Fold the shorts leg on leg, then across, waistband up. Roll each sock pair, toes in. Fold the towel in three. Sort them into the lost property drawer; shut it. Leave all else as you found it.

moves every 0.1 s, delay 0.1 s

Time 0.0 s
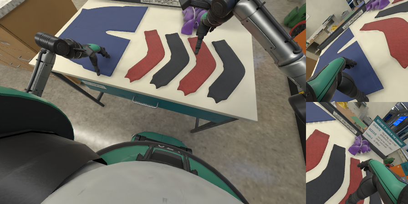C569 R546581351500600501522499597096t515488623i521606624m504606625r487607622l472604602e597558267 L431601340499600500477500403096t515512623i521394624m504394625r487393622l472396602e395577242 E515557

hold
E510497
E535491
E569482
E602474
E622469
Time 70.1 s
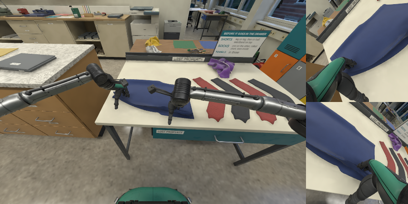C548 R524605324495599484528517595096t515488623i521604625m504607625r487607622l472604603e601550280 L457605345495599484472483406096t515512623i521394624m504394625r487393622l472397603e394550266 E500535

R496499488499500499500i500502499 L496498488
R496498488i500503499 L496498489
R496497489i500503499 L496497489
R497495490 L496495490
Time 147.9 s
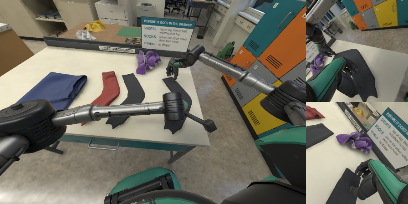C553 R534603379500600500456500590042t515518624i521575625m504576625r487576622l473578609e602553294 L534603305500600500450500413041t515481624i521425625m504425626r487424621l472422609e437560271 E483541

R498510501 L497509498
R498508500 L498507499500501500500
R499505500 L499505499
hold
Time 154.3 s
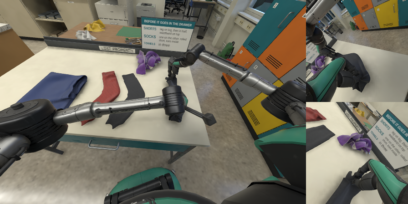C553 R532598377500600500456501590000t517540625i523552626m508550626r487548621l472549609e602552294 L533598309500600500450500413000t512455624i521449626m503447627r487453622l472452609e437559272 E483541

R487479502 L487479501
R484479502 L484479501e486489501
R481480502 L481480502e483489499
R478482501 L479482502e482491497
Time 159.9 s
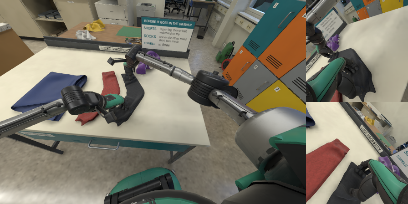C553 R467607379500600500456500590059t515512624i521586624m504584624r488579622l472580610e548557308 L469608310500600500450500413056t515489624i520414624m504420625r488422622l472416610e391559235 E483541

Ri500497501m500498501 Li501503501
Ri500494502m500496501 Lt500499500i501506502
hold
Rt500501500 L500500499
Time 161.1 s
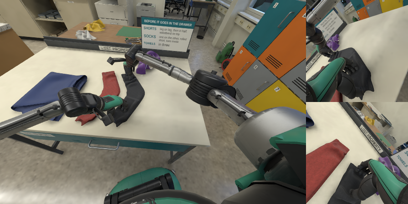C553 R466608380500600499456501590055t515511625i521581625m504581625r487582622l473583610e546557308 L467607308500600500450500413054t515488624i521418625m504419625r487418621l473416609e390558233 E483541

R498500502 L499500497
R499500502 L498500497
R499500503 L498500498
R499500503t500502499 L498500498
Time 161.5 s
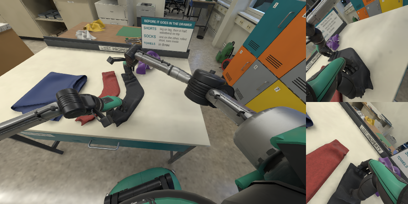C553 R466607381500600499456501590054t515512625i521581625m504581625r487582622l473583610e545556308 L467607307500600500450500413054t515488624i521418625m504419625r487418621l473416609e389558232 E483541

R499500502 L499500497
R499500502t501501500 L499500497
R499500502 L499500497
R499500502 L498500497
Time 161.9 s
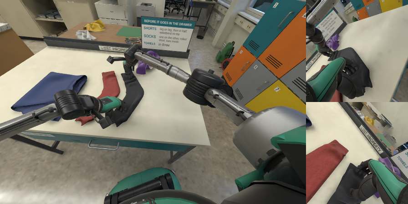C553 R465607382500600499456500590053t515513624i521581625m504581625r487582622l473583610e544556308 L466608306500600500450500413054t515488624i521418625m504419625r487418621l473416609e389558231 E483541

R499500503 L498500497
R499500503 L498499498
R499500502 L499499498
R499500502
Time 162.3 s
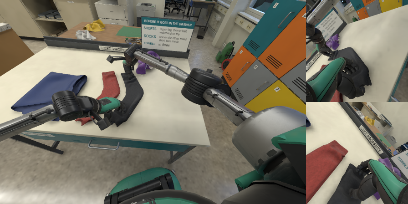C553 R465607383500600499456501590054t515513625i521581625m504581625r487582622l473583610e542556307 L466607305500600500450500413054t515488624i521418625m504419625r487418621l473416609e388558230 E483541

R499500502
L500500500
Rt499501500
R500500500 L500500500
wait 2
Rt500500499
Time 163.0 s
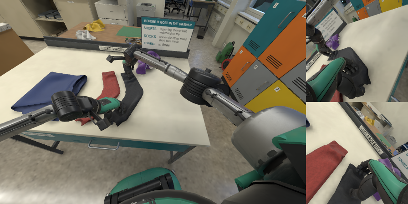C553 R465607384500600500456500590054t515512624i521581625m504581625r487582622l473583610e541555307 L466607305500600500450500413054t515488624i521418625m504419625r487418621l473416609e388558230 E483541

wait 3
R500498501 L500497500
R500495501t500500501 L500495500
R500491500 L500491500
R500488499 L500488499
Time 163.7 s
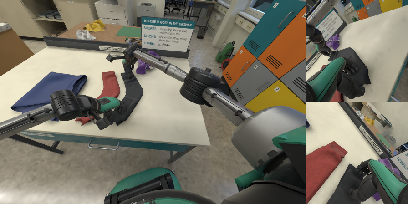C553 R465606384500600499456500590054t515512624i521581625m504581625r487582622l473583610e541555307 L466606305500600500450500413054t515488624i521418625m504419625r487418621l473416609e388557230 E483541

R500485500 L500485500
R500483500 L500484500
R500484500 L500484500
R500486500 L500486500e498492502
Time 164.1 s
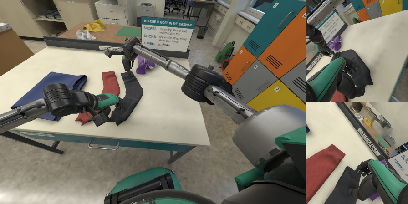C553 R465600384500600500456500590054t515512625i521581625m504581625r487582622l473583610e542553308 L466600305500600500450500413054t515488624i521418625m504419625r487418621l473416609e387555230 E483541

R500490500 L500489500
R500492500 L500493500
hold
L501498500
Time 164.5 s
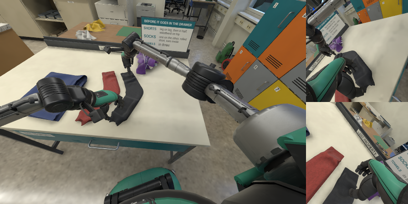C553 R465597384500600500456500590054t515512625i521581625m504581625r487582622l473583610e542552309 L465597305500600500450500413054t515488624i521418625m504419625r487418621l473416609e387553231 E483541

hold
hold
R505498497500498500500 L500501499t500497500i500503500m500503500r500503500l500502500
R512496494500496500500 L501502499500499500500t500495500i500508500m500508500r500505500l500507500
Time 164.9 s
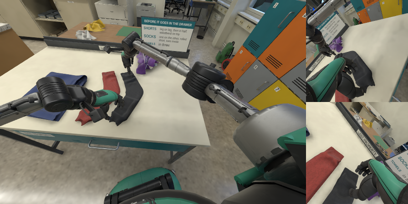C553 R465596383500600500455500589054t515512625i521581625m504581625r487582622l473583610e544552309 L466596305500600500450500413053t515487624i521419625m504419625r487419621l473416609e387553231 E483541

R521494491500494500500 L502503499500498500500i500505500m500505500r500505500l500510500
R526492488500492500500 L503504498500497500500t500496500i500505500m500505500r500505500l500504500
R532491485500490500500e545502500 L503505498500496500500t500496500i500504500m500504500r500505500l500503500
R534491482500488500500 L503505498500496500500t500496500r500504500
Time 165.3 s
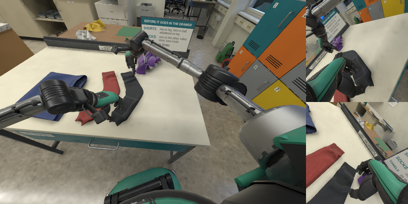C553 R475593379500600501446500584054t515512625i521581625m504581625r487582622l473583610e559554310 L467598305500600500454500411040t515481624i521427625m504427625r487426622l473424609e388554231 E483541

R535492480499487500500 L503505498500496500500t500499500i499500500m500499500
R534492479499487500500 L503506498500496500500t500492499i500504500m500502500
R532493479499488500500 L502506498500496500500t500499500i500501500m500501500
R530495479499488500500 L501505499500496500500t500494499i500503499m500502499
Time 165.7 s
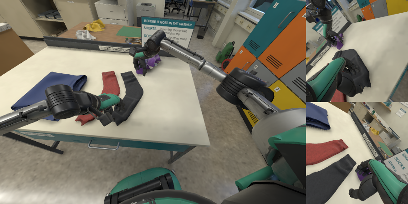C553 R489590371500600501432499573054t515512625i521581625m504581625r487582622l473583610e577554307 L468600304500600500459500409031t515476624i521430625m504429625r487428621l473426609e388556232 E483541

R528497478499488500500 L501505499500496500500t500502500i500499500m500499500
R526498477499487500500 L501505499500496500500m500499500
R525499477499487500500 L501504499
R524500477499486500500 L500504500
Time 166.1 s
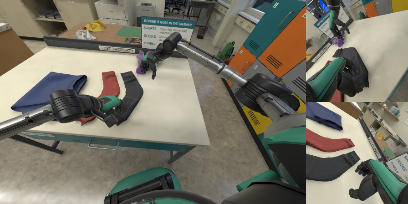C553 R501590362500600501420499560054t515512625i521581625m504581625r487582622l473583610e590554301 L468602304500600500464500407033t515477624i521429625m504428625r487428621l473426609e389557232 E483541

R522501475499486500500 L500504500
R521502474499486500500e525493484 L500504500
R520503474499486500500 L500504500
R520504473499485500500 L500504500
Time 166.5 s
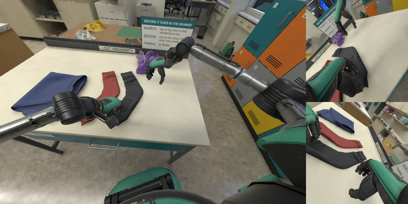C553 R510591352500600501410500543054t515512625i521581625m504581625r487582622l473583610e601552295 L468605304500600500464500407034t515478624i521429625m504428625r487428621l473426609e389558232 E483541

R518506472499485500500 L500504499
R516506473500486500500 L500503500
R514505475500487500500 L500503500
R511505477499489500500 L500502500
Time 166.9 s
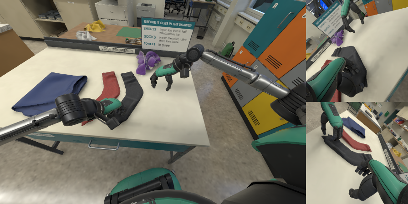C553 R517593341500600501403500524054t515512625i521581625m504581625r487582622l473583610e609550289 L468606304500600500464500407034t515478624i521429625m504428625r487428621l473426609e389559231 E483541

R508505482499492500500 L500501500
R505504487499494500500 L500501500
R503502493
hold
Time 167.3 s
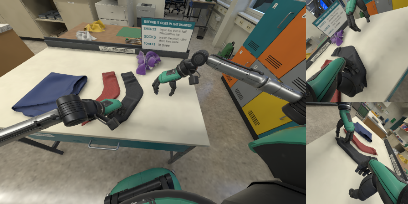C553 R520595336500600500401500516054t515512625i521581625m504581625r487582622l473583610e612549286 L468607304500600500464500407034t515478624i521429625m504428625r487428621l473426609e389559231 E483541

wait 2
L500500500
L501500501
L501500502
L501500503
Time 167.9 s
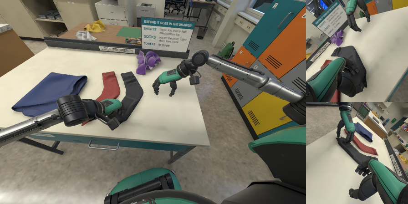C553 R520595336500600500401500516054t515512625i521581625m504581625r487582622l473583610e612549286 L468607305500600500464500407034t515478624i521429625m504428625r487428621l473426609e390559232 E483541

L501500503
L501500502
L501500502500499500500
L501501502
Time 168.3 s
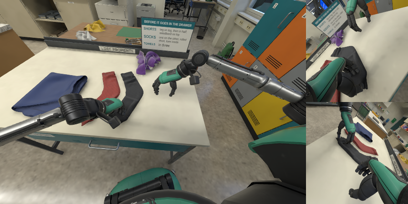C553 R520595336500600500401500516054t515512625i521581625m504581625r487582622l473583610e612549286 L469607306500600500464500407034t515478624i521429625m504428625r487428621l473426609e390560233 E483541

hold
hold
L500499500
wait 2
L500501500
L500503500
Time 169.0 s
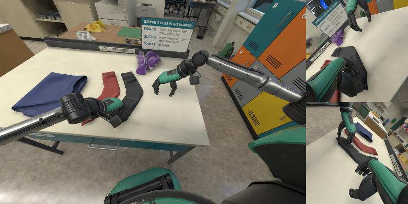C553 R520595336500600500401500516054t515512625i521581625m504581625r487582622l473583610e612549286 L469607306500600500465500407034t515478624i521429625m504428625r487428621l473426609e390560233 E483541

L500504500
L500503500
L500503499
L500504499i500499500
